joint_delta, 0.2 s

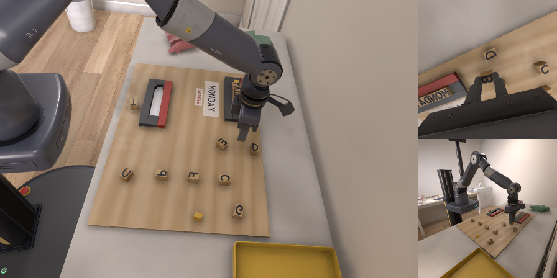R joints 4 60 60 0 60 13, 637 -43 63, 0 0 -100, -30 -95 0, 27. Torso joints 521. Camera 414 -495 647, 17 59 -79, 98 -15 10

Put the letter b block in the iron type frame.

R486454573500474609493
